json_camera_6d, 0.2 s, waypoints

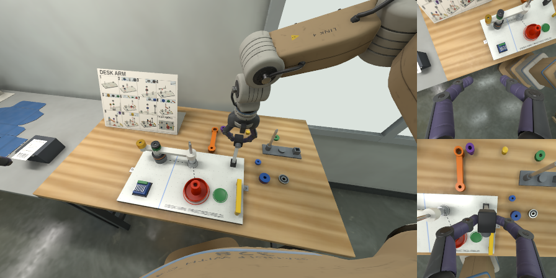R 109 1 554, 4 50 86, 99 12 -12, 25, tips 0 -20 145, 0 21 146. L -423 29 299, 13 43 89, 89 34 -30, 50, tips 0 34 146, 0 -33 147. Base. Head -13 49. Camera 1433, 0 -66 -75
{"right": {"position": [0.109, 0.001, 0.554], "rotation": [0.166, -0.857, 0.488, 0.985, 0.122, -0.121], "gripper": 0.025, "thumb": [0.000, -0.020, 0.145], "index": [0.000, 0.021, 0.146]}, "left": {"position": [-0.423, 0.029, 0.299], "rotation": [0.433, -0.836, 0.336, 0.891, 0.342, -0.297], "gripper": 0.050, "thumb": [0.000, 0.034, 0.146], "index": [0.000, -0.033, 0.147]}, "base": [0.000, 0.000, 0.000], "head": [-0.222, 0.849]}

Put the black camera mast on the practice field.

{"right": {"position": [0.109, 0.007, 0.561], "rotation": [0.160, -0.860, 0.485, 0.987, 0.124, -0.105], "gripper": 0.011, "thumb": [0.000, 0.008, 0.131], "index": [0.000, -0.020, 0.122]}, "left": {"position": [-0.423, 0.029, 0.299], "rotation": [0.431, -0.838, 0.334, 0.892, 0.341, -0.296], "gripper": 0.050, "thumb": [0.000, 0.034, 0.146], "index": [0.000, -0.033, 0.147]}, "base": [0.000, 0.000, 0.000], "head": [-0.214, 0.847]}
